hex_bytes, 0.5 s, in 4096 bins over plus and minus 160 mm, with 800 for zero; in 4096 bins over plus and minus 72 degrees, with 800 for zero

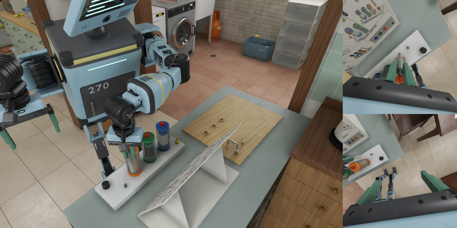R -409 466 485, 0 100 0, -83 0 -56, 110. L -162 628 547, 1 100 1, -100 0 9, 17. Base. Camera 1650, -1 63 78, 100 2 0

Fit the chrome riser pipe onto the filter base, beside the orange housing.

8008008008008008000008E097D9F6800800800EEF800800800
